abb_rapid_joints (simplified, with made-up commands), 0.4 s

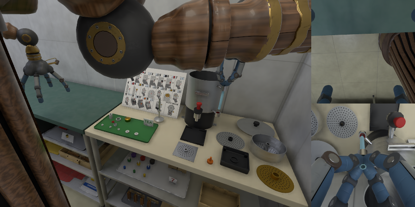R joints 73 95 -84 109 97 -93 -9, 610 -441 312, 1 1 -100, 71 70 1, 5, tips 0 -12 178, 12 0 178, -1 12 179, -12 0 178. L joints 102 108 -107 142 -93 65 -9, 354 474 189, 1 0 -100, 68 -74 0, 195, tips 0 110 179, 110 0 179, 0 -110 179, -110 0 179. Torso joints 364. Base. Camera -147 -403 548, 82 34 -46, 39 -92 2
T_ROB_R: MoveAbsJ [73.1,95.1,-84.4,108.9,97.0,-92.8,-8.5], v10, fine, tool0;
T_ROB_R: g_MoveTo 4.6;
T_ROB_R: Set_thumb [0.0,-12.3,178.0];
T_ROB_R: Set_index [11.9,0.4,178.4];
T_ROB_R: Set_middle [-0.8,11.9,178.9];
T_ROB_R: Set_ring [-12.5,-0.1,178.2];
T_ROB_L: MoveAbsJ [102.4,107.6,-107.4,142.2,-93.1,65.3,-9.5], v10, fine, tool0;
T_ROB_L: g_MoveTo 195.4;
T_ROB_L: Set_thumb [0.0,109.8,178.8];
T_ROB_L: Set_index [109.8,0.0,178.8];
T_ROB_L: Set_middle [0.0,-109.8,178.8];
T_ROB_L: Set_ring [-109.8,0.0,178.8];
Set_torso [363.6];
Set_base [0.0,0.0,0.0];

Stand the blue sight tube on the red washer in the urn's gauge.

T_ROB_R: g_MoveTo 5.1;
T_ROB_R: Set_thumb [0.0,-13.5,178.2];
T_ROB_R: Set_index [13.1,0.4,178.5];
T_ROB_R: Set_middle [-0.8,13.2,179.0];
T_ROB_R: Set_ring [-13.8,0.0,178.4];
